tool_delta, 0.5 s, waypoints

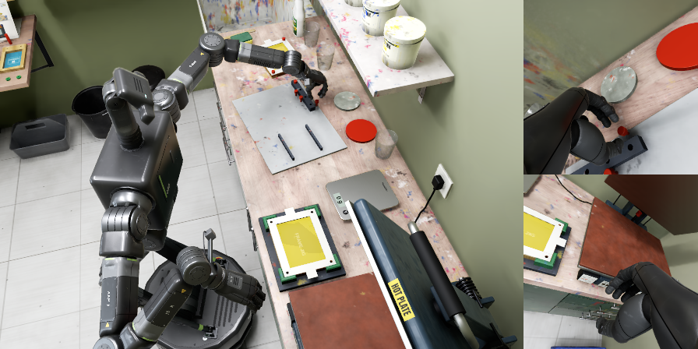R -102 1181 506, 0 100 0, 99 0 -10, 38, tips 15 20 124, 21 74 125, 4 74 126, -12 74 122, -28 76 109. L 160 1316 1427, -1 100 0, -92 -1 -38, 24, tips 15 -27 124, 24 -66 125, 6 -67 125, -10 -40 66, -22 -39 60. Base. Camera 1383, -4 79 61, 100 5 0

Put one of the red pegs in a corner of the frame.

R500500500t500500500i500500500m500500500r500500500l500500500 L502495524500500500499t500499501i499500500m500500500r500500501l500500500 B500500500
